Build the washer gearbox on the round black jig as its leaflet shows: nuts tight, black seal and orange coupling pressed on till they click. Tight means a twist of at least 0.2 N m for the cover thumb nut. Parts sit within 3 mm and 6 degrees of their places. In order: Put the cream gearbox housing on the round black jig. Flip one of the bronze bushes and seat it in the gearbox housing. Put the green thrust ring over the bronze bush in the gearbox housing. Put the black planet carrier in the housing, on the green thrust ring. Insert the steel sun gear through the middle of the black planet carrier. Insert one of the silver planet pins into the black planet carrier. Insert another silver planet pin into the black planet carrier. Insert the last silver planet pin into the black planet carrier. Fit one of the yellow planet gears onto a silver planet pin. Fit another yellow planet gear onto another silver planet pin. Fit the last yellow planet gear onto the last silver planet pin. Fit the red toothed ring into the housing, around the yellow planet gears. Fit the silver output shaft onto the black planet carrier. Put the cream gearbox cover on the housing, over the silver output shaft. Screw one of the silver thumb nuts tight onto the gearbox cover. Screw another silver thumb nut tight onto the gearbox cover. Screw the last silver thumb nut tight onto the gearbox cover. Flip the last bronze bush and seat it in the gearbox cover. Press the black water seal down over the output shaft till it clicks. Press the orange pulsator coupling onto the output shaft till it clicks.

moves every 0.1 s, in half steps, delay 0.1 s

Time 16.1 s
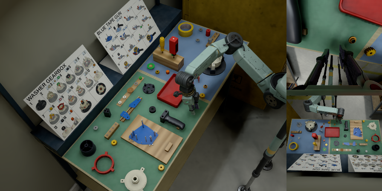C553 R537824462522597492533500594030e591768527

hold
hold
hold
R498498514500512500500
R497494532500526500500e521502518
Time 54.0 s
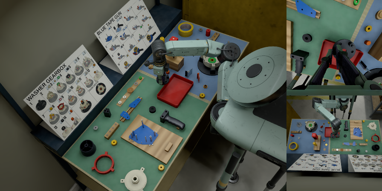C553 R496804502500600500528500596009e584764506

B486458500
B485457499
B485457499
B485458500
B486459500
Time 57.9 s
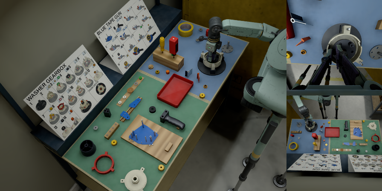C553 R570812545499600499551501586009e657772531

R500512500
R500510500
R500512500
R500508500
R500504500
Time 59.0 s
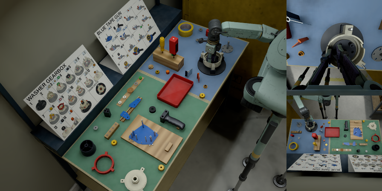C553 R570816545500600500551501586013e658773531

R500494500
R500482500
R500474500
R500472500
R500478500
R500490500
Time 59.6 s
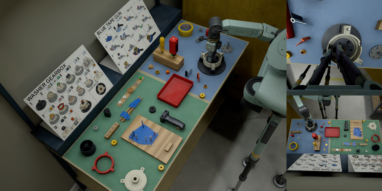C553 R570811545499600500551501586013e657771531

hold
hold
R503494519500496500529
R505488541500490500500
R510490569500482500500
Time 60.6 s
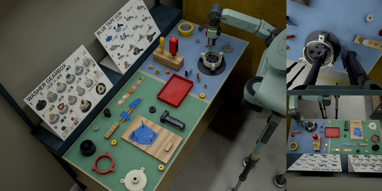C553 R574808570500600499530501595042e652773534

R515508602502472500500
R512512585502478500500
R507516554504486501500
R505520527504492499500
R502514511
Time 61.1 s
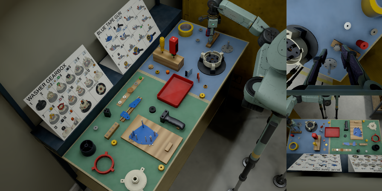C553 R577811593500600499509501600042e644776539

hold
hold
hold
hold
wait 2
R500512500
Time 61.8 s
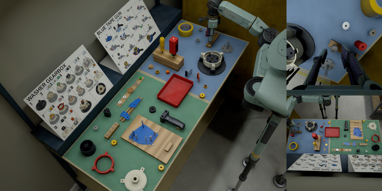C553 R577813595500600500508500600042e644776539

R500524502
R500526502
R500520500
R500510500
hold
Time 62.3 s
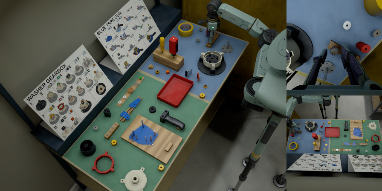C553 R577818595500600500508500600042e645778539

hold
R498500500500500500475
hold
R500500500
hold
hold
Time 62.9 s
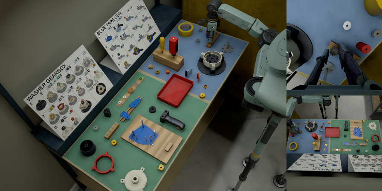C553 R577818595500600500508500600026e645779539

hold
hold
hold
R500496500500500500490
R500476498
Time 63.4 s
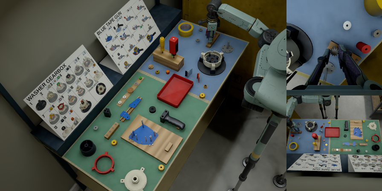C553 R577818595500600500508500600025e645779539

R500452488500496500500
R497436457500484500500
R495436422500472500500
R493436397500464500500
R493440385498460500500
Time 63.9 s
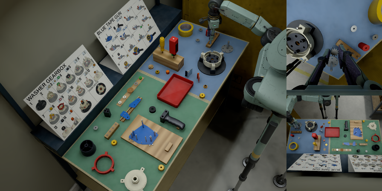C553 R577804584500600501494499600025e647773537

R493450377498458500500
R492468379496458499500
R495500400496464499500e528486478
R496530428496474499500e528490480
R499542459496486499500e520504489
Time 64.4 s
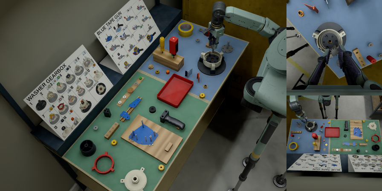C553 R575797555500600501460499592025e655768530

R498538486
R500522500
hold
R500500500
hold
hold
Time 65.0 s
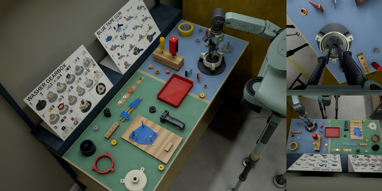C553 R575804551500600500456501590025e658769529

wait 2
R500502500
R498506498502500500500
R498510498
R500512498504500503500
R500512498
R500510498
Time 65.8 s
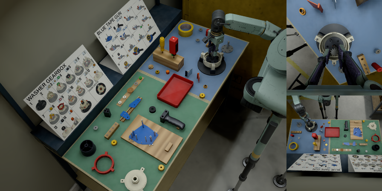C553 R575806551500600501456499590025e659770529

R500510500
R500510500
R500510500
R500510500
R500512500
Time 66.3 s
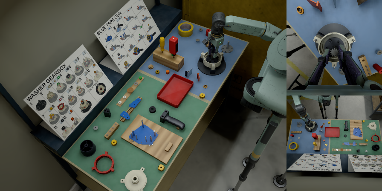C553 R575809551499600502456498590025e660772529

R500512500
R500510500
R500510500
R500510500
R500506500
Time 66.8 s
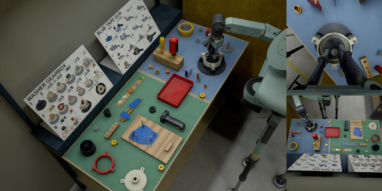C553 R575812551499600502456498590025e660773530

hold
R500500500
hold
R500500500500502500510
R500500500500502500506
hold
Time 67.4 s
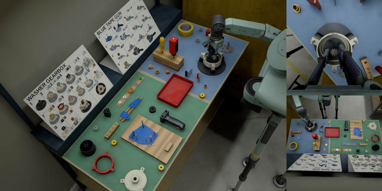C553 R575813551499600502457498590026e660774530

hold
R500496500
R499476504500498500500
R502460514500496500500
R509472552498490500500
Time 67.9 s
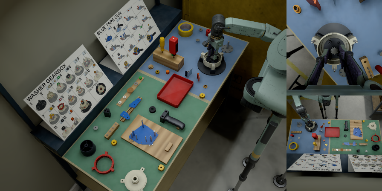C553 R575811551499600502457498590031e660773530

R515496592498482500500
R517516615498476498500e479512519
R517524625500476498500e473494514
R519526625502476500500e468502519
R520528621502476500500
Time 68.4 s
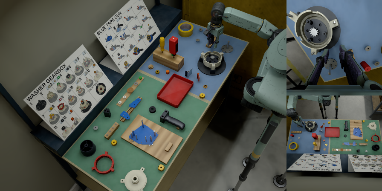C553 R578809575500600499443500582031e654773533

R517530611502478498500
R515528592502482498500
R510528561502488498500
R505526531504494499500
R502518513
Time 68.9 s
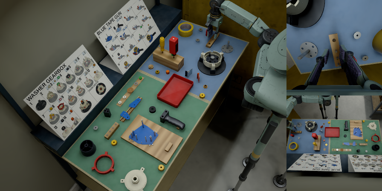C553 R582817600500600499429501571031e644778540

R500506502502498500500
hold
hold
hold
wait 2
R500506502500500500491
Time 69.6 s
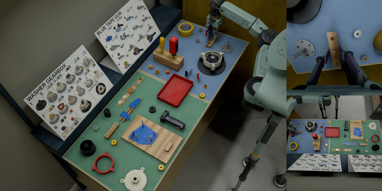C553 R582819602500600500428500569031e644779540

R499514504
R500522502
R500524500
R502518500
R500512500
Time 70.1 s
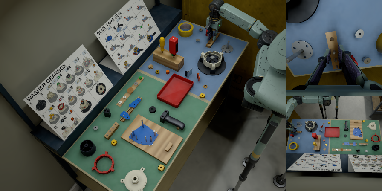C553 R582823602500600500428500569022e645781540

R500506500
hold
hold
hold
R500500500500500500478
hold
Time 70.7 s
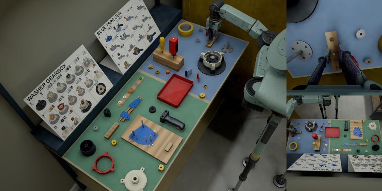C553 R582824602500600500428500569022e645782540

hold
hold
hold
hold
hold
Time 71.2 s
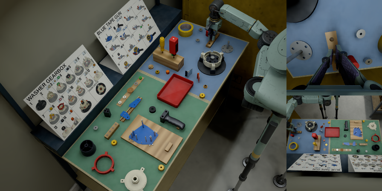C553 R582824602500600500428500569007e645782540

hold
R500488498
R499464496
R498446475500488500500
R494438438500470500500
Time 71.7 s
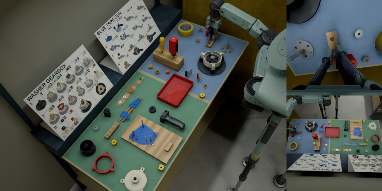C553 R582820602500600500427500569007e645781540

R492442407500456500500
R491448389498446500500
R490456381498442500500e540468466
R489462376498440500500e539460462
R490476383496444499500e531478473
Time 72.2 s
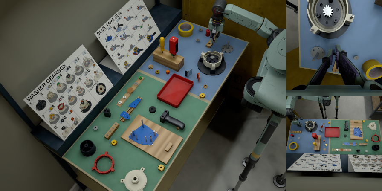C553 R580806575500600502405499530007e654773533

R491494399496452499500
R493514426496464499500
R496526463496482499500
R500526490
R500514500
